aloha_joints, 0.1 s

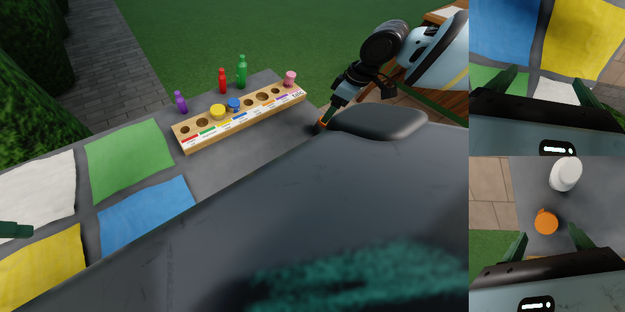R joints 100 101 -80 119 90 -82 3, 333 -517 896, 0 0 -100, -26 97 0, 80. L joints 118 74 -78 129 98 -99 55, 379 331 984, 0 0 -100, 1 100 0, 110. Torso joints 399. Base. Head -31 61. Camera 173 -34 1285, 42 -25 -87, -52 -85 0
[2.061, 1.295, -1.368, 2.258, 1.707, -1.733, 0.969, 1.00, 1.742, 1.761, -1.393, 2.073, 1.565, -1.433, 0.059, 0.73, 0.399, 0.000, 0.000, 0.000, -0.546, 1.061]

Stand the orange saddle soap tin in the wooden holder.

[2.061, 1.295, -1.368, 2.258, 1.707, -1.733, 0.969, 1.00, 1.733, 1.761, -1.402, 2.073, 1.558, -1.416, 0.061, 0.73, 0.399, 0.000, 0.000, 0.000, -0.546, 1.061]
